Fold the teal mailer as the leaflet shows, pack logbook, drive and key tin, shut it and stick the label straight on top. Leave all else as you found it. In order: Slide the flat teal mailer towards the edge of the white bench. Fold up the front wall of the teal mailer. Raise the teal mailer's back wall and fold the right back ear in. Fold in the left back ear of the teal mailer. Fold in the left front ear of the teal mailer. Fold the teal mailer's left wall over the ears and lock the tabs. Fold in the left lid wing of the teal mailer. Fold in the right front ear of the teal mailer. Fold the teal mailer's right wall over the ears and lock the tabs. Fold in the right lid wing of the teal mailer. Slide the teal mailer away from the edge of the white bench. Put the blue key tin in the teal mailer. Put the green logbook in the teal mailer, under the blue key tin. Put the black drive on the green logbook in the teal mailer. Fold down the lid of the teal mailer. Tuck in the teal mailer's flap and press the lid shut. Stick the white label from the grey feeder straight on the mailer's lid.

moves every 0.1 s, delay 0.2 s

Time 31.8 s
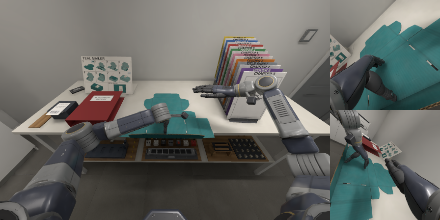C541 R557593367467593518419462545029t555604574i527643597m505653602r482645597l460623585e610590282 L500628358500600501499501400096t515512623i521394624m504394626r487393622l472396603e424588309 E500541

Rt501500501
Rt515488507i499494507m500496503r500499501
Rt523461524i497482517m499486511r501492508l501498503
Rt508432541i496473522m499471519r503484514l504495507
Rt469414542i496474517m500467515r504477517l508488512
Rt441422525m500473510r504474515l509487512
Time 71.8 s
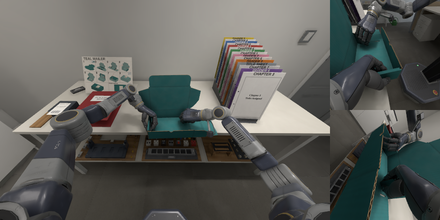C541 R531631370487588546404478515000t513544623i521558625m504556624r488554621l472554609e599609281 L477626352498582442401490489006t517464624i521445623m504442623r488438620l473440609e422575313 E500541

Lt501481492
R498509498 L501509498495497500500t500491497i500502499e503502502
R498511498 L500506497497498501500t499500500i500499500l500499500e497500498
R499513497 L498502497500499501500t500501500i500498500m500498500r500498500l500498500e492500496
R499515497 L497498496501499500500t500502500i500497500m500496500r500497500l500497500e489498495
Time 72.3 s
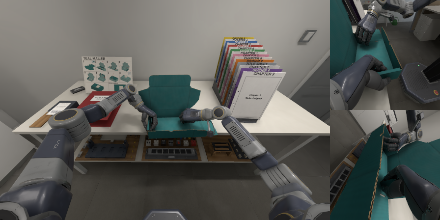C541 R531630370487588546404478515000t513544623i521558625m504555624r488554621l472554609e599609281 L477626352498582443401489488007t517466624i521445623m504442623r488438620l473440609e420573312 E500541

R499518497 L497495496502499500500t500503500i500496500m500495500r500495500l500496500
R500520497 L496493497503500501500t500509500i500489501m500490501r500491501l500491500
R500521498 L499488499508499500500t499517500i500480501m500484502r500487501l500482500
L503481500514496499500t499520500i500477501m500483502r500482501l499481500
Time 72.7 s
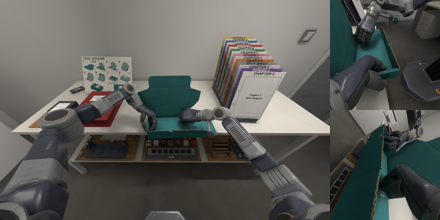C541 R531631369486587546404477515000t513544623i520558625m504555624r488554621l472554609e599610280 L476624350497585447401489488018t516470624i521438624m504435623r488432621l473434609e415571310 E500541

R499522498 L506475501520493499500m500487501r500487500l501488500
L508472502523492499500i500493500r500494500l501496500e469478480
L500473506522492497500t500503500m500497500l500497500e471480478
L485479511518492494500
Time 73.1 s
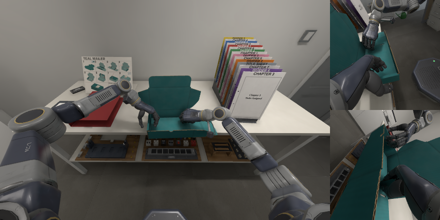C541 R531631370486587547404476515000t513544623i520558625m504555624r488554621l472554609e599610280 L478614352502596473403495477058t515489624i521416625m504417625r488415621l473415609e403564304 E500541

L471485516514493491500
L461488520511494489500m500499500e474515474
L456491521510494488500e478518475
L455492522510494489500
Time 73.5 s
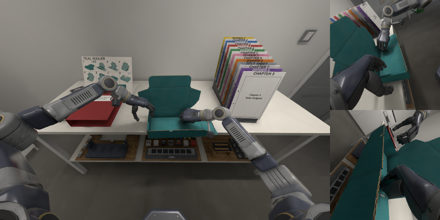C541 R531630370486587547404476515000t513544623i520558625m504555624r488554621l472554609e599610280 L468606359515599497406514467060t515491624i521416625m504416625r488415621l472413609e391564293 E500541

L461494526509494490500
L469497531507494490500
L481501538506494492500e509514510
L492504545504494494500e518507521
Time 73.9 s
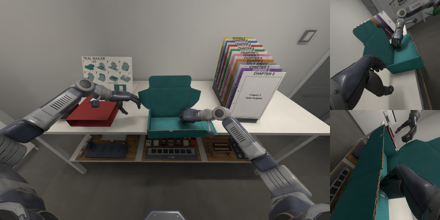C541 R531630370486587547404476515000t513544623i520558625m504555624r488554621l472554609e599610280 L451602371531594513414534462060t515491624i521416625m504416625r488415621l472413609e386574286 E500541

L498504536502496496500e518505520
L500504517e509502509
hold
hold
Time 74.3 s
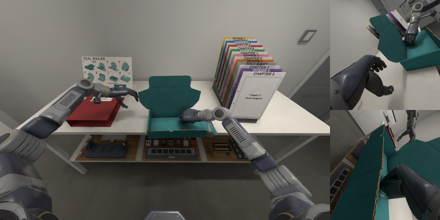C541 R531631370486587547404476515000t513544623i520558625m504555624r488554621l472554609e599610280 L449604384536591518419541459060t515491624i521416625m504416625r488415621l472413609e392577293 E500541

hold
hold
L501500501
L502500501
L502500501
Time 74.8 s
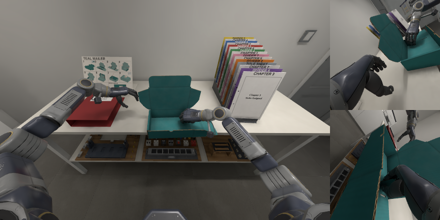C541 R531631370486587547404476515000t513544623i520558625m504555624r488554621l472554609e599610280 L449604384536591519418541459060t515491624i521416625m504416625r488415621l472413609e392576293 E500541

hold
hold
hold
Le502509499
L501500500e505518500
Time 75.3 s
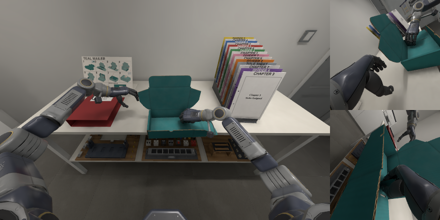C541 R531631370486587547404476515000t513544623i520558625m504555624r488554621l472554609e599610280 L449604385536591519418541459060t515491624i521416625m504416625r488415621l472413609e393576293 E500541

Le508521502
Le509519502
Le509517502
Le509515502
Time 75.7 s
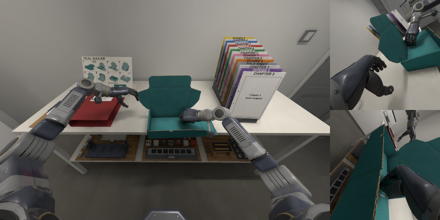C541 R531631370486587547404476515000t513544623i520558625m504555624r488554621l472554609e599610280 L449604384536591519419541459060t515491624i521416625m504416625r488415621l472413609e396584294 E500541

hold
L500501501
hold
hold
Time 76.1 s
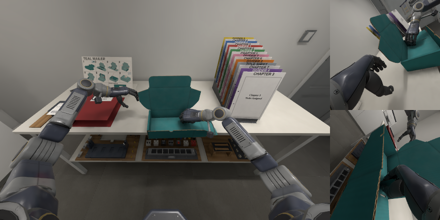C541 R531631370486587547404476515000t513544623i520558625m504555624r488554621l472554609e599610280 L449604384536591518418541459060t515491624i521416625m504416625r488415621l472413609e398588295 E500541

L518503495
L533505487500501500500
L526504478500508500500
L512502472500513500500
L513501472500514500500
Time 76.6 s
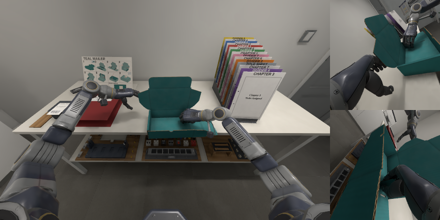C541 R531631370486587547404476515000t513544623i520558625m504555624r488554621l472554609e599610280 L458605379537591517417540463060t515491624i521416625m504416625r488415621l472413609e398592293 E500541

L520501475500510500500e498504496
L526500482499497500500e494506491
L527500489499484500500i502496501e491509485
L523500493500478500500i502495501e489507483
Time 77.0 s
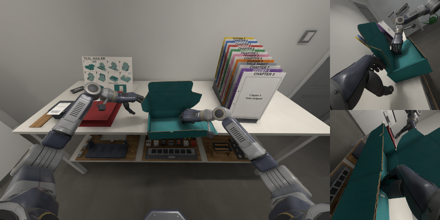C541 R531631369486587546404477515000t512543623i520557625m504555624r488554621l472554609e599610280 L465605368538592513413540470058t515491624i520419625m504416625r488415621l472413609e397594290 E500541

L521501495500476500500m501497501
L522502496500475500500i501497500m501495501
L523502496500475500500m502493501
L525502496500475500500i500500499
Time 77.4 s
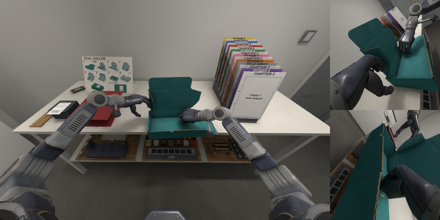C541 R531630370486587546404477515000t512543623i520557625m504555624r488554621l472554609e599610280 L473605366531592526430540441058t515491624i522415626m503420625r488415621l472413609e392596284 E500541

L525501496500476500500i499502500m502492501
L517500499500485500500
Lm501494500
hold
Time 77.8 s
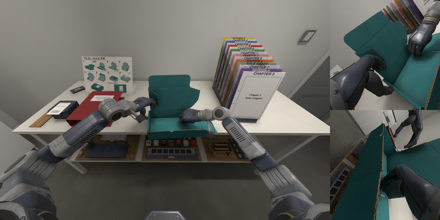C541 R530630370486587546404476514000t512544623i520558625m504555624r488554621l472555609e599610280 L480605364521591534453540422060t515491624i521415626m505415626r488415621l472413609e395596287 E500541

L501500502m500496500
hold
L501500498m499497500
L500498480m499498500
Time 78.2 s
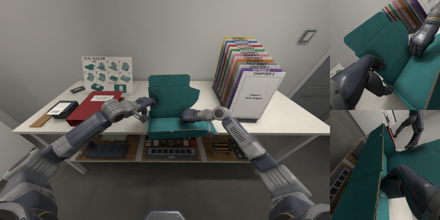C541 R531630370486587546404476514000t512544623i520558625m504555624r488554621l472555609e599610280 L481605365521591535453540422061t515491624i521416626m505414626r488415621l472413609e395596288 E500541

L503497466498501502500e492499491
L518497481490505507500
L535499504483509512500m500500499
L541509517482511513500m500501500
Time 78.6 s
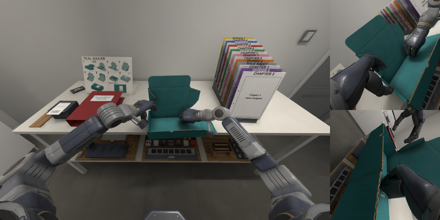C541 R531631370486587547404477515000t512544623i520557625m504555624r488554621l472555609e599610281 L484604355518594529449534421061t515491624i521416626m504413626r488415621l472413609e395593289 E500541

L535522519484511512500m500503500
L523537518488508509500
L513546515492506506500e522506511
L505549509496503503500e510514501
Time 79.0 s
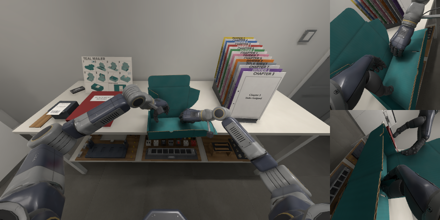C541 R530631370485587546404476514000t513544623i520558625m504555624r488554621l472555609e598610280 L497613361503600504434505425060t515491624i521416626m504415625r488415621l472413609e410583306 E500541

L501544503499501501500
L500535500
L500523501
L499515500
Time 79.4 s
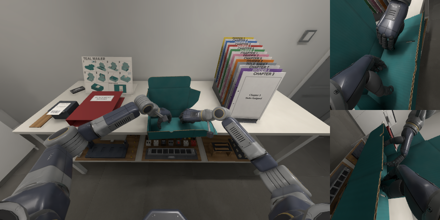C541 R530631370485587546404476514000t513544623i520558625m504555624r488554621l472555609e599610280 L499631363500600500431500427059t515491624i521417626m504416625r488415621l472413609e414590305 E500541

Li500498500
Lt500500501m500499500
Li501497500
R500521499t504513495i500491498m500496499l501499500
R500519499t501504498i500497499m500499499r500499500l500499500 Lt500500501m500498501
R500516499t500499500i500501500m500501500r500501500l500501500
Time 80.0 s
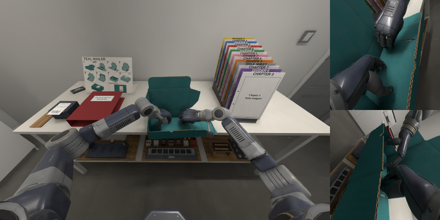C541 R531631370486587547404476515000t512544623i520558625m504556625r488555621l472555609e598610281 L499631363501600500432501427059t515491624i521417625m504416625r488415621l472413609e414591306 E500541

R499513500t500498500i501502500m500502500r500502500l500502500 Li501496500
R499510500t501496500i501503500m500503500r500504500l500502500
R499507500t501495500i501505500m500504499r500504500l500504500 Lt499499501i500496500
R499502500t502490502i501506501m500504500r500505500l500508500 Lm500497501
